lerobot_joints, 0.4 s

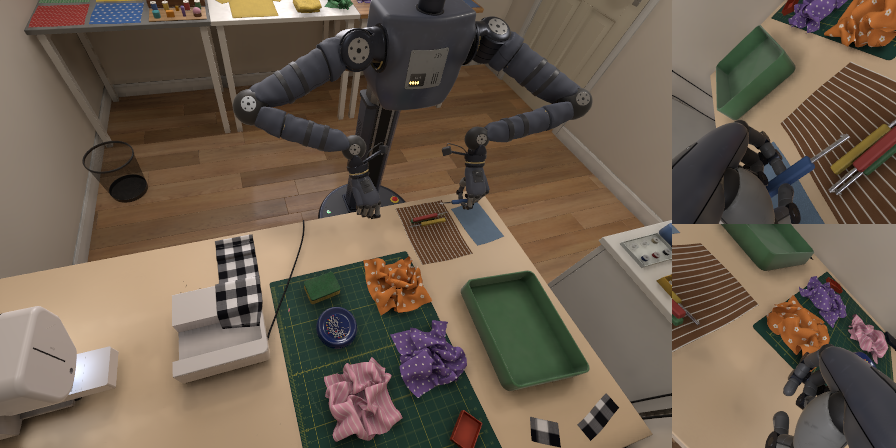R joints 27 72 -67 137 14 -59 67, 366 -226 832, 0 0 -100, 98 22 0, 9, tips 18 30 106, 18 64 108, 7 44 74, -10 40 66, -21 40 59. L joints 72 42 -112 130 18 -76 98, 403 110 829, 0 0 -100, -99 12 0, 3, tips 18 -34 106, 19 -58 107, 7 -45 63, -10 -43 56, -22 -42 51. Torso joints 708. Base. Camera 954 -574 1677, -54 23 -81, 28 96 8
{"right_j1.pos": 26.7, "right_j2.pos": 71.6, "right_j3.pos": -67.4, "right_j4.pos": 137.4, "right_j5.pos": 14.4, "right_j6.pos": -59.2, "right_j7.pos": 66.9, "right_grip.pos": 9, "right_thumb_x.pos": 17.5, "right_thumb_y.pos": 29.9, "right_thumb_z.pos": 106.1, "right_index_x.pos": 17.9, "right_index_y.pos": 63.8, "right_index_z.pos": 107.7, "right_middle_x.pos": 6.6, "right_middle_y.pos": 43.8, "right_middle_z.pos": 73.7, "right_ring_x.pos": -9.6, "right_ring_y.pos": 40.1, "right_ring_z.pos": 65.8, "right_little_x.pos": -21.2, "right_little_y.pos": 39.5, "right_little_z.pos": 59.2, "left_j1.pos": 71.5, "left_j2.pos": 42.1, "left_j3.pos": -111.9, "left_j4.pos": 129.7, "left_j5.pos": 18.4, "left_j6.pos": -76.5, "left_j7.pos": 98.5, "left_grip.pos": 3, "left_thumb_x.pos": 17.7, "left_thumb_y.pos": -33.6, "left_thumb_z.pos": 106.3, "left_index_x.pos": 18.7, "left_index_y.pos": -57.7, "left_index_z.pos": 107.3, "left_middle_x.pos": 6.6, "left_middle_y.pos": -44.7, "left_middle_z.pos": 63.1, "left_ring_x.pos": -9.9, "left_ring_y.pos": -43.1, "left_ring_z.pos": 56.0, "left_little_x.pos": -22.0, "left_little_y.pos": -42.1, "left_little_z.pos": 50.7, "t1.pos": 708.0, "forward.pos": 0.0, "left.pos": 0.0, "turn_left.pos": 0.0}

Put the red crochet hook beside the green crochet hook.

{"right_j1.pos": 26.2, "right_j2.pos": 76.1, "right_j3.pos": -67.2, "right_j4.pos": 136.9, "right_j5.pos": 15.5, "right_j6.pos": -53.8, "right_j7.pos": 66.2, "right_grip.pos": 9, "right_thumb_x.pos": 17.5, "right_thumb_y.pos": 29.9, "right_thumb_z.pos": 106.1, "right_index_x.pos": 17.3, "right_index_y.pos": 63.3, "right_index_z.pos": 107.6, "right_middle_x.pos": 6.6, "right_middle_y.pos": 43.8, "right_middle_z.pos": 73.9, "right_ring_x.pos": -9.7, "right_ring_y.pos": 40.0, "right_ring_z.pos": 65.4, "right_little_x.pos": -20.9, "right_little_y.pos": 39.5, "right_little_z.pos": 59.2, "left_j1.pos": 67.7, "left_j2.pos": 30.1, "left_j3.pos": -110.0, "left_j4.pos": 122.2, "left_j5.pos": 18.8, "left_j6.pos": -82.9, "left_j7.pos": 104.2, "left_grip.pos": 0, "left_thumb_x.pos": 18.1, "left_thumb_y.pos": -36.5, "left_thumb_z.pos": 104.5, "left_index_x.pos": 19.3, "left_index_y.pos": -53.3, "left_index_z.pos": 105.5, "left_middle_x.pos": 6.6, "left_middle_y.pos": -44.3, "left_middle_z.pos": 63.7, "left_ring_x.pos": -10.1, "left_ring_y.pos": -42.5, "left_ring_z.pos": 55.9, "left_little_x.pos": -21.5, "left_little_y.pos": -41.7, "left_little_z.pos": 51.0, "t1.pos": 708.2, "forward.pos": 0.0, "left.pos": 0.0, "turn_left.pos": 0.0}
